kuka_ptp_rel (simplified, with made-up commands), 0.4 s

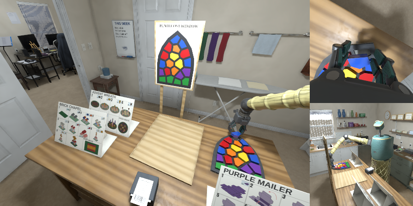R joints 118 44 16 73 -45 -51 12, 812 -603 937, 0 1 -100, -22 -98 -1, 66. Torso joints 759. Base. Head 0 33. Camera 139 -2 1627, 83 0 -55, 0 -100 0

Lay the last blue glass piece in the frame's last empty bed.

PTP_REL {A1 -2.52, A2 0.41, A3 1.22, A4 -1.73, A5 -0.48, A6 0.37, A7 -0.76}
GRIP(53.9)
SET_torso({t1 -1.7})
